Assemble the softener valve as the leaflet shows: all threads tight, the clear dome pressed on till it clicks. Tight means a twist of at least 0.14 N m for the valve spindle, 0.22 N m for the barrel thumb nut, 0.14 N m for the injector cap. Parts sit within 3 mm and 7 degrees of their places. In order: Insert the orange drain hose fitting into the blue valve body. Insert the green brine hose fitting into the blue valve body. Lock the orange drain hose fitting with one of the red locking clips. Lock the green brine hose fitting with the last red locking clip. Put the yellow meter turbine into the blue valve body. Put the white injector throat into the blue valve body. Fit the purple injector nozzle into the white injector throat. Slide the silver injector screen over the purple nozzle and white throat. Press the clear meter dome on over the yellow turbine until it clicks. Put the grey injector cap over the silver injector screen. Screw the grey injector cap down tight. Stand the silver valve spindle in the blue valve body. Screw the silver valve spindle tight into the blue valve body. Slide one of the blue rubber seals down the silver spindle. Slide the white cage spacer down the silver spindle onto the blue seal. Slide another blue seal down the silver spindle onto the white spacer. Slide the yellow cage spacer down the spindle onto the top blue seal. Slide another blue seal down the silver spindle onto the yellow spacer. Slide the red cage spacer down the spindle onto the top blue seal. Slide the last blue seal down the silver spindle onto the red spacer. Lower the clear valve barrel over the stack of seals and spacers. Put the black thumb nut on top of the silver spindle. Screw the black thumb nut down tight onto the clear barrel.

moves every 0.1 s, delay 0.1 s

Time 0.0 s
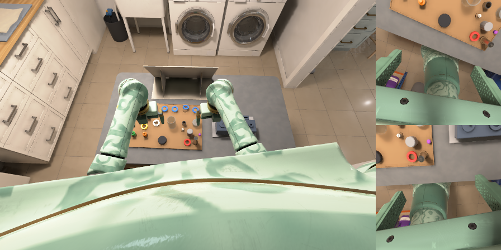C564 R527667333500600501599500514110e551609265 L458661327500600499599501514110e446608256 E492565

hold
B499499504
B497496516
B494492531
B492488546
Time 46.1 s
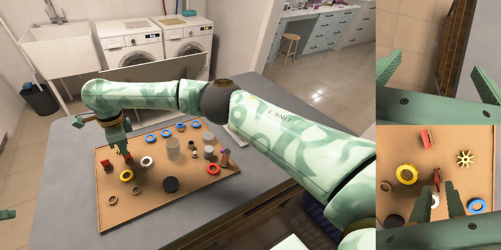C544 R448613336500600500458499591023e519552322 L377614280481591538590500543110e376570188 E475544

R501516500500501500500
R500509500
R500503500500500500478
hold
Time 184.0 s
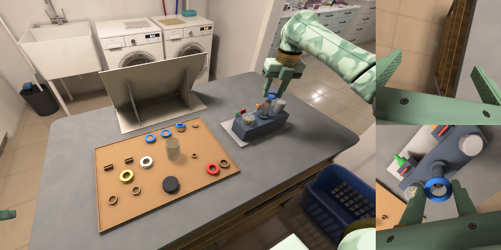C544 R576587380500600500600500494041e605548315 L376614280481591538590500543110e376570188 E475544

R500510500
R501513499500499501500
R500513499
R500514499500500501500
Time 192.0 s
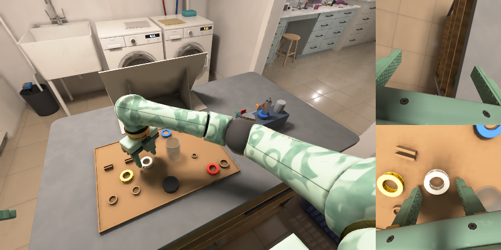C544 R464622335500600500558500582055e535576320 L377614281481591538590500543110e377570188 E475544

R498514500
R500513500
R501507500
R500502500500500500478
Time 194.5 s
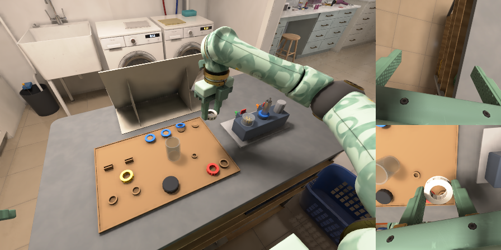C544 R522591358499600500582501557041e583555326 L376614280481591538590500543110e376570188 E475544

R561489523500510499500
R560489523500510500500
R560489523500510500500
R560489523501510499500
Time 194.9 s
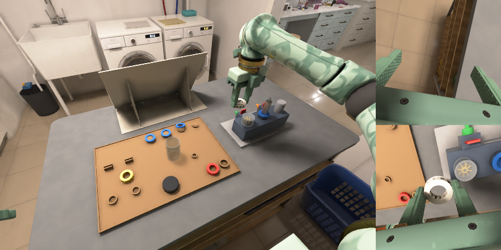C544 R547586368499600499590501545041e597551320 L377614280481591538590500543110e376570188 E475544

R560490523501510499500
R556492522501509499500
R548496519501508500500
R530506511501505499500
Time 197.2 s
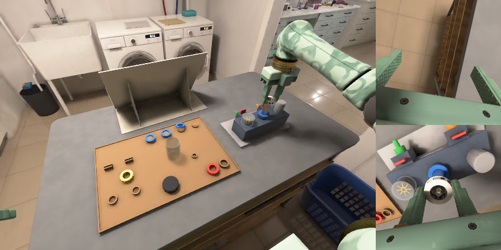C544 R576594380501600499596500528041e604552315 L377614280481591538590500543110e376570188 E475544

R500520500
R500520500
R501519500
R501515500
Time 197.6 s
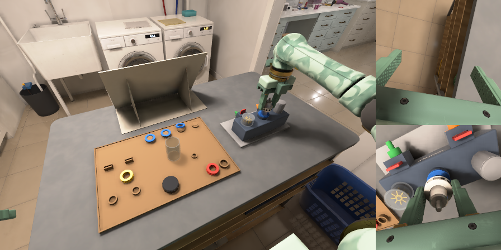C544 R576602380501600499596500528041e604555315 L377614280481591538590500543110e376570188 E475544

R500511500
R500507500
R500506500
hold
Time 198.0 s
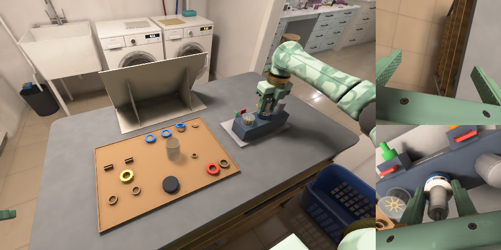C544 R576607380501600499596500528041e604557314 L377614281481591538590500543110e376570188 E475544

R500501500
hold
hold
R500500500500500500515
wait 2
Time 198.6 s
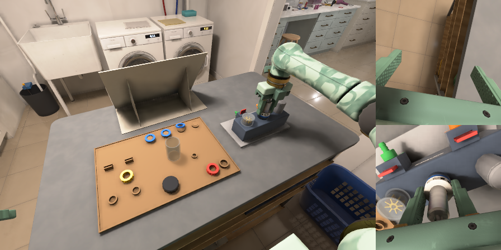C544 R576607380501600499596500528052e604558314 L376614280481591538590500543110e376570188 E475544

hold
R500494499
R500485499
R500472500
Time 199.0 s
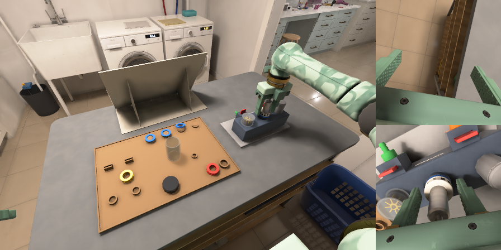C544 R576607380501600499596500528056e604557314 L377614280481591538590500543110e376570188 E475544

R500460500
R498452499
R494450499
R481461498499502500500
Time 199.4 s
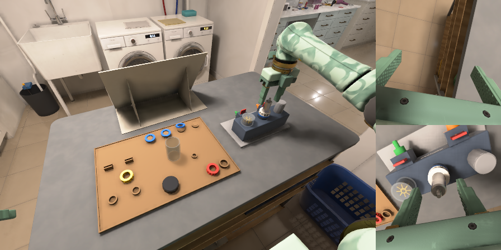C544 R576591380501600500596499528056e604552315 L376614280481591538590500543110e376570188 E475544

R462480496499504500500
R448500494500506500500
R443515494500506500500
R443523494500506500500
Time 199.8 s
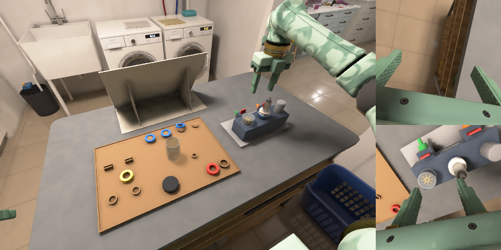C544 R562582379501600500597499523056e599548320 L377614280481591538590500543110e377570188 E475544

R443526494500506500500
R443526493500506501500
R443526493500506501500e466518511
R443526494500506500500
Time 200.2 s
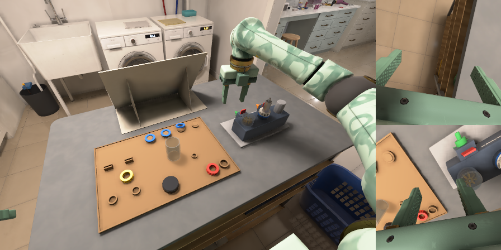C544 R538592376501600499599499514056e587552325 L377614280481591538590500543110e376570188 E475544

R443526494501506500500
R443525494501506501500
R443526493501506501500
R443526494501506500500
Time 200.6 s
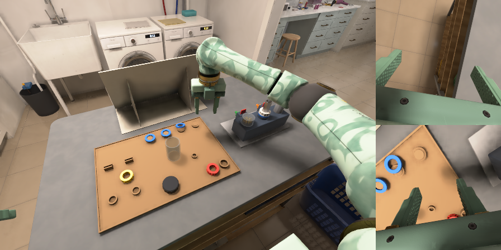C544 R514603373501600499600499505056e570559329 L377614280481591538590500543110e377570188 E475544

R443526494501506500500
R445524494501506501500
R450523495501506501500
R459518496501505500500
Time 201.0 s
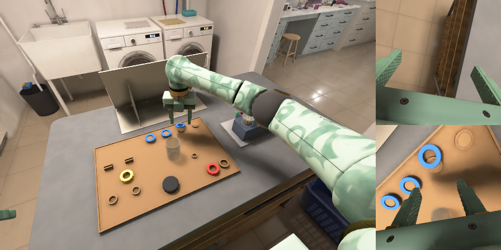C544 R490614371501600499600499496056e549563329 L377614280481591538590500543110e377570188 E475544

R472512497
R485506499501501501500
R495503500
hold
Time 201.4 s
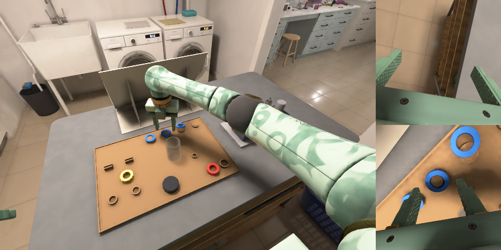C544 R477620369501600499600499491056e535564326 L377614280481591538590500543110e377570188 E475544

hold
R500499500
R500503500
R500509500501501500500
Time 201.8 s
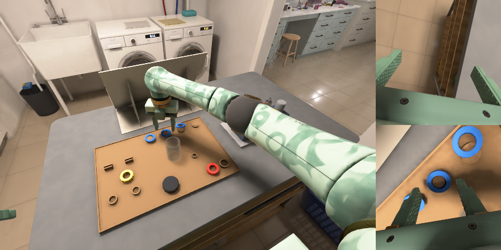C544 R477620369500600500600500491056e535564326 L377614280481591538590500543110e377570188 E475544

R501514500
R501514501
R501510500
hold
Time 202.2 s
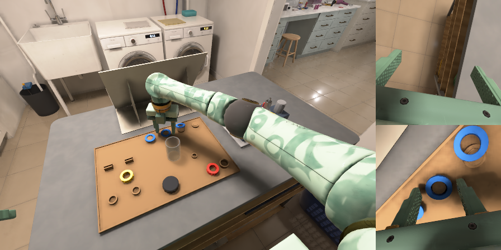C544 R477626370500600500600500490056e534566325 L377614280481591538590500543110e377570188 E475544

R501501500500500500478
hold
hold
hold
R500494499500500500492
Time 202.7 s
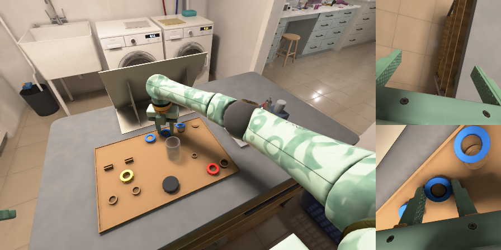C544 R477626370500600500600500490041e534566324 L377614280481591538590500543110e377570188 E475544

R500486499
R509478501500502500500
R525473502500505500500
R543471504500508500500
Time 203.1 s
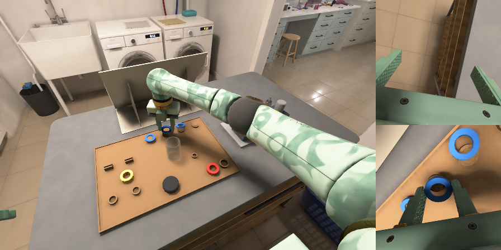C544 R479620370500600501599500488041e536565326 L377614280482591538590500543110e377570188 E475544

R556473505499510500500
R561475505499511500500
R563476505499512500500
R564476506499512500500
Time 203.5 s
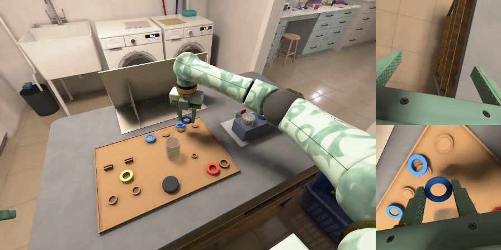C544 R502609372500600502597501474041e558562329 L377614280482591538590500543110e376570188 E475544

R564476506499512500500
R563476506499512500500
R564476505499513500500
R564475505499513500500
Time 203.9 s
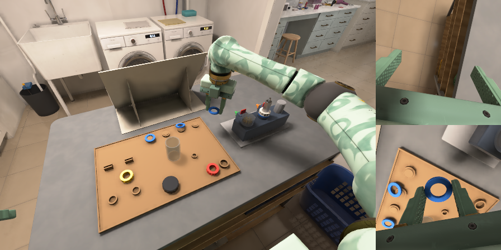C544 R528599375499600501591501458041e580556327 L377614280482591538590500543110e376570188 E475544

R564475506499512499500
R564476506499512499500
R563476506500512500500
R561478505500512500500
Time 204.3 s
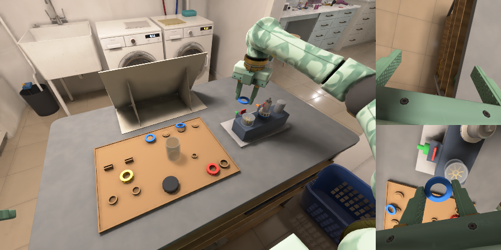C544 R555589378500600500582500442041e596549321 L377614280481591538590500543110e377570188 E475544

R558480505500511500500
R543491504500508500500
R523506502500504499500
R507513501
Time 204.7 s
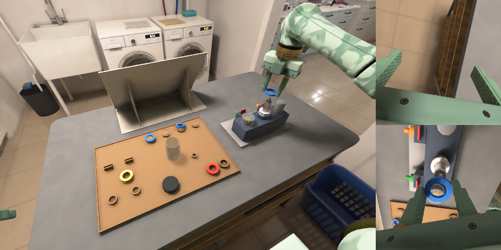C544 R575584380499600500573501432041e605545315 L376614280481591538590500543110e376570188 E475544

hold
hold
R500499499
hold
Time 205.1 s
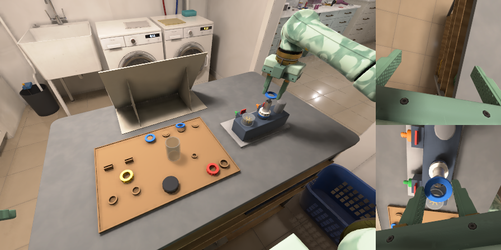C544 R576587380500600500573500432041e606546315 L377614280481591538590500543110e376570188 E475544

R500503500
R501508500
R501511499499500500500
R501513499
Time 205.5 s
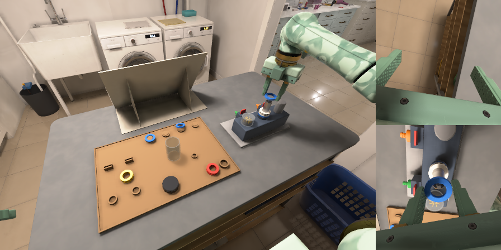C544 R576589380500600500573500432041e606546315 L377614280481591538590500543110e376570188 E475544

R501514500
R500515500
R500517499
R500519499500500499500
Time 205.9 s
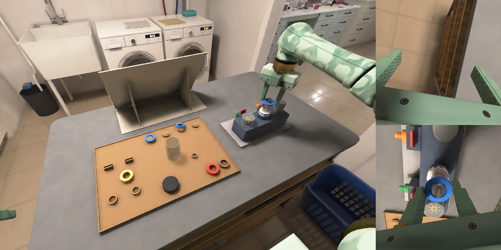C544 R576595380500600499573499432041e606548315 L377614280481591538590500543110e376570188 E475544

R501518500e499510499
R501514500
R501510500
R500507499
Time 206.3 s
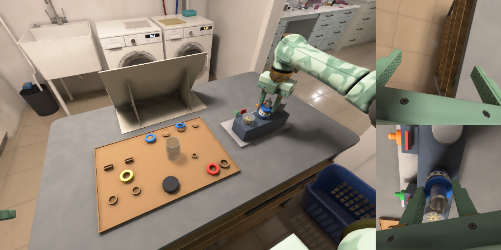C544 R577602380501600499573499432041e606552314 L377614280481591538590500543110e377570188 E475544

R500505499
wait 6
R501499500
hold
hold
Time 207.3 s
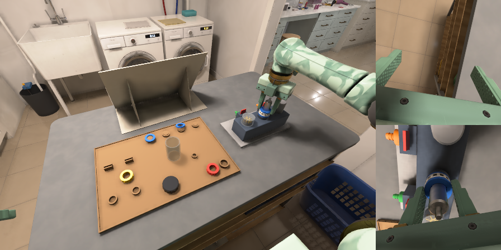C544 R577604380501600499573499431041e606552314 L377614280481591538590500543110e376570188 E475544

R501500499500500500514
hold
hold
R500499500
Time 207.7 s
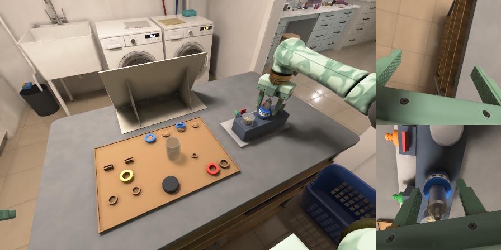C544 R577604380501600499573499431055e606552314 L377614280481591538590500543110e376570188 E475544

R500494500
R499485499
R492479492500498500500
R479481480500495500500
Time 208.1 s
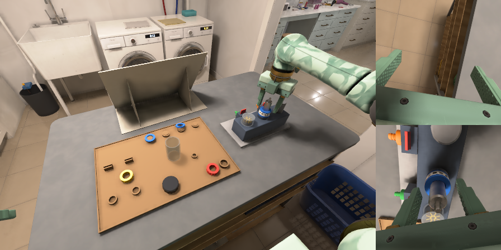C544 R576600379501600499573499432055e606551314 L377614280481591538590500543110e376570188 E475544

R466490469500491500500
R458502462500489500500
R454510458499488501500
R453512456499487501500
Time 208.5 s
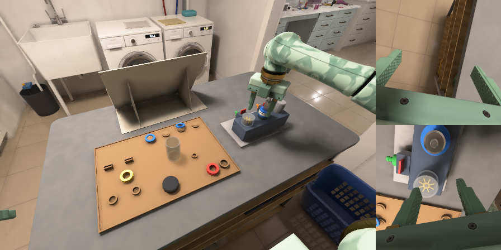C544 R562598366501600500581499442055e609550312 L377614280481591538590500543110e376570188 E475544

R452512456499487501500
R451513457499487500500
R450513460499487500500
R448513462499487500500
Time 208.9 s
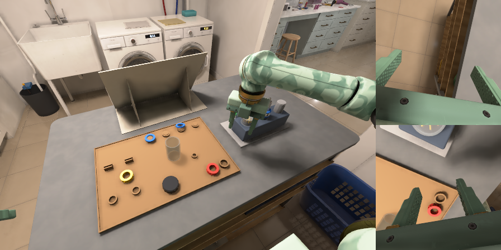C544 R542603349501600500591499458055e607552313 L377614280481591538590500543110e376570188 E475544

R446513465499487501500
R444513468499487501500
R443512472500487501500
R441512476500487501500e448519517
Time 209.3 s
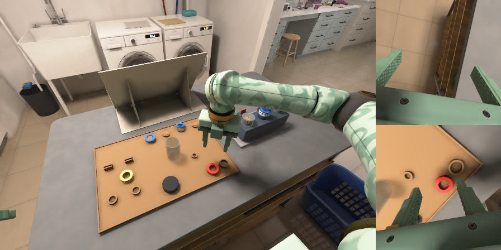C544 R520608335501600500597499476055e593559321 L377614280481591538590500543110e376570188 E475544

R440512480500487500500e443520513
R439512483500487500500
R439512487500487501500
R438512490500487501500
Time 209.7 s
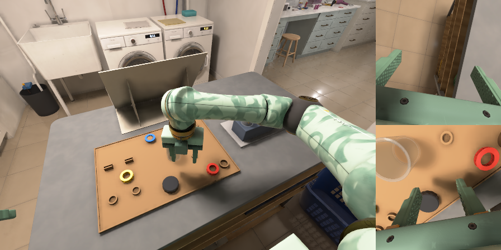C544 R494614327501600500600499494055e569566327 L376614280481591538590500543110e377570188 E475544

R438512492500487501500e439514493
R438512492501488501500e440514487
R440512492501488502500e442512484
R444511493501489502500e446508481
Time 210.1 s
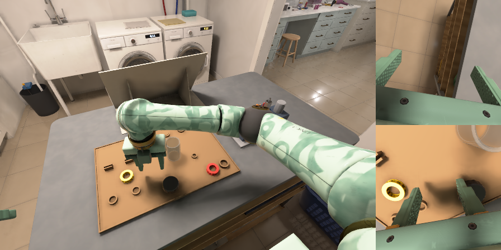C544 R468619323501600500599499513055e543571325 L376614281481591538590500543110e377570188 E475544

R455508495500491501500
R469505497500493501500
R482503499
hold
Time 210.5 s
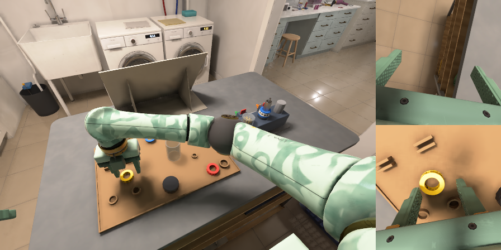C544 R451622321501600500597499525055e524573318 L377614281481591538590500543110e377570188 E475544

R499500501501500501500
hold
hold
R499506500
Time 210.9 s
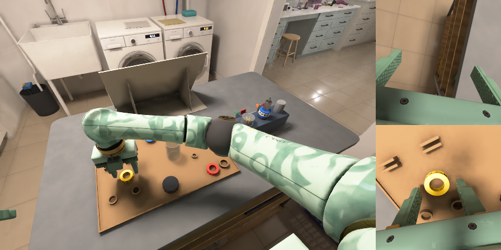C544 R450622321500600500597500525055e522573317 L377614281481591538590500543110e377570188 E475544

R498512500500499500500
R499514500
R500512500
R501507500
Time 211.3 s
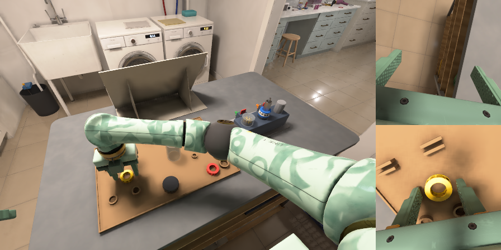C544 R450627321500600500597500526055e522575315 L377614280481591538590500543110e377570188 E475544

R501502500500500501478
hold
hold
hold
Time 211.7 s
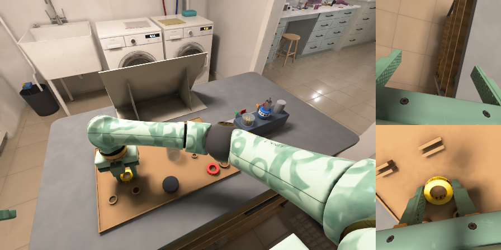C544 R450628321499600500597501526041e522576315 L376614280481591538590500543110e377570188 E475544

R500498500
R500491500
R500482500
R501469500
R504459501
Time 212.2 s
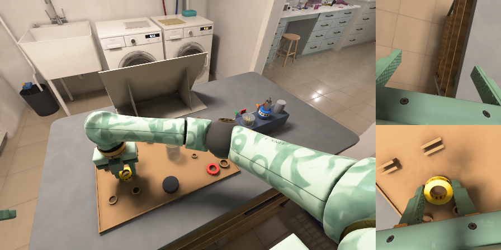C544 R450623321499600500597501526041e523574316 L377614280481591538590500543110e377570188 E475544

R517458507500501500500
R532464514499503499500
R546474521499504499500e542487521
R555482525499504499500e551492518
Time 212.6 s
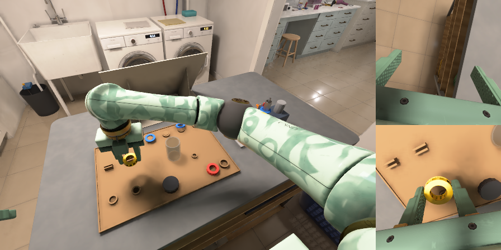C544 R459607325499600501597501523041e529565323 L377614281482591538590500543110e377570188 E475544

R558487526499504499500e555493514
R559487526499504499500e555491510
R559488526500504499500e554491506
R559488527500504499500e553491502
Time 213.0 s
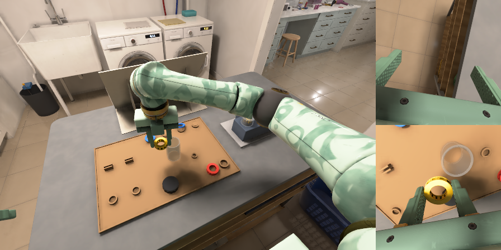C544 R482601336499600500598501518041e551562329 L376614280482591538590500543110e377570188 E475544

R558487527499504499500e551490498
R558487526499504500500e550491494
R559487526500504500500e548491491
R559487526500505499500
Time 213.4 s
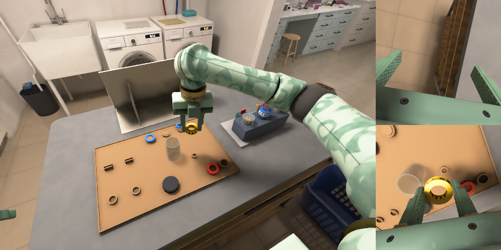C544 R506596347499600500599501512041e573558329 L376614280481591538590500543110e377570188 E475544

R559487527500505499500
R559488527500504499500
R558488526500504500500
R558487526500504500500e528493486
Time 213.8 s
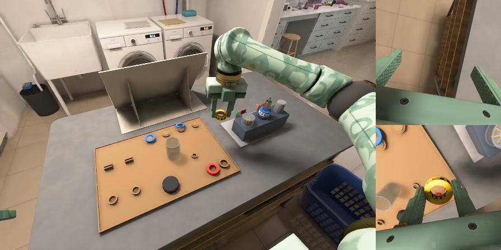C544 R531591359499600500600501506041e590554324 L377614280482591538590500543110e377570188 E475544

R558487526500504500500e523495487
R558488526501504499500
R557487526501504499500
R556487525501504499500
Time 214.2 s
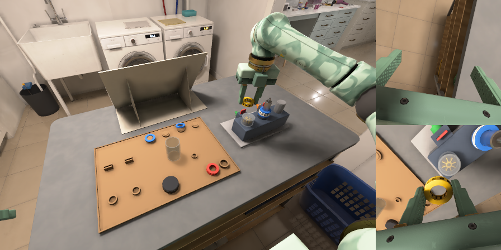C544 R555586370499600500600501500041e601551318 L376614280481591538590500543110e376570188 E475544

R553491524500504500500
R546496521501504500500
R529505513
R512513505
